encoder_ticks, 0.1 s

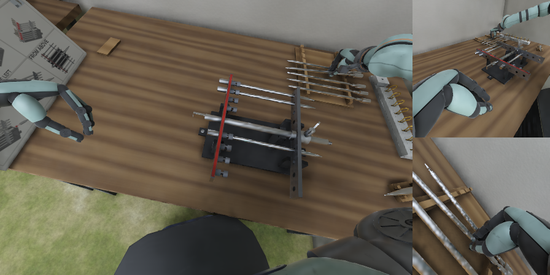R joints 39 104 -44 91 71 -34 59, 558 -596 31, 16 -14 -98, 92 -33 19, 4, tips 13 29 105, 18 44 106, 4 46 105. L joints 71 86 -41 126 149 -67 37, 387 129 160, -57 -39 -72, -66 75 12, 3, tips 13 -32 105, 17 -47 106, 3 -47 105. Torso joints 130. Base. Camera 212 -21 414, 43 -17 -89, -24 -97 7
2486,3232,1550,3081,2855,1666,2717,4,13,29,105,18,44,106,4,46,105,2851,3027,1584,3479,3744,1289,2468,3,13,-32,105,17,-47,106,3,-47,105,130,0,0,2048

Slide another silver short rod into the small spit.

2488,3234,1551,3082,2859,1665,2714,0,13,38,102,17,40,104,4,45,104,2851,3027,1584,3479,3744,1289,2468,3,14,-32,105,17,-47,106,3,-47,105,130,0,0,2048
